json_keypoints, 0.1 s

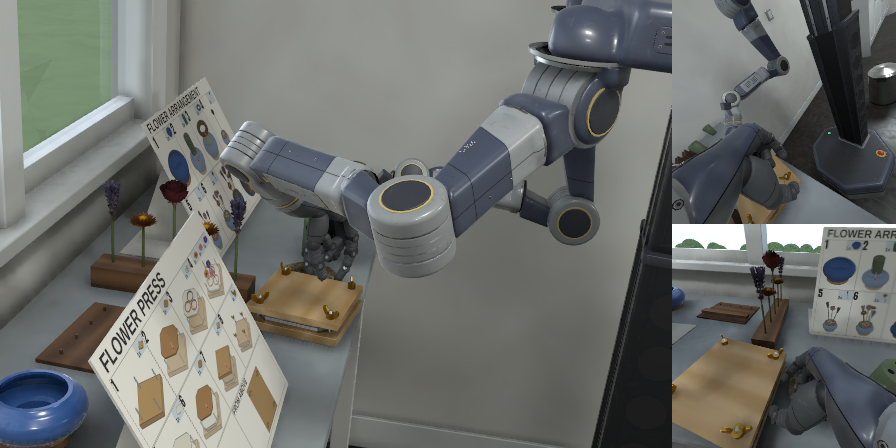R 454 -39 47, 0 56 -83, 100 0 -1, 23, tips 15 21 124, 15 73 125, 6 44 74, -10 40 66, -22 39 60. L 379 190 172, -20 -4 -98, 45 88 -13, 23, tips 15 -20 125, 15 -73 125, 7 -44 74, -10 -40 66, -22 -39 60. Base. Camera 73 1392 730, 23 -90 -37, -96 -28 9
{"right": {"points": [454.6, -106.6, 146.7, 432.8, -39.3, 47.4, 475.7, -39.4, 47.2], "thumb": [14.7, 20.7, 124.0], "index": [15.3, 73.4, 125.2], "middle": [6.4, 43.6, 74.0], "ring": [-9.8, 40.4, 66.1], "little": [-21.6, 38.8, 59.6]}, "left": {"points": [402.3, 194.4, 289.4, 388.5, 208.6, 169.1, 368.8, 170.6, 174.6], "thumb": [14.9, -20.3, 124.5], "index": [15.3, -73.4, 125.5], "middle": [6.6, -43.6, 74.3], "ring": [-10.0, -40.4, 66.0], "little": [-21.7, -39.5, 59.7]}, "base": [0.0, 0.0, 0.000]}

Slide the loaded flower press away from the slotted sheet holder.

{"right": {"points": [454.7, -105.7, 144.2, 433.0, -38.5, 44.9, 476.0, -38.6, 44.7], "thumb": [14.5, 20.5, 124.0], "index": [14.9, 73.0, 125.2], "middle": [6.4, 43.6, 73.7], "ring": [-9.8, 40.5, 66.3], "little": [-21.2, 38.8, 59.2]}, "left": {"points": [402.1, 217.6, 297.5, 380.6, 227.4, 177.9, 367.5, 186.8, 184.7], "thumb": [15.1, -19.7, 124.5], "index": [15.1, -73.6, 125.4], "middle": [6.6, -43.7, 74.1], "ring": [-10.0, -40.4, 65.7], "little": [-21.5, -39.5, 59.8]}}
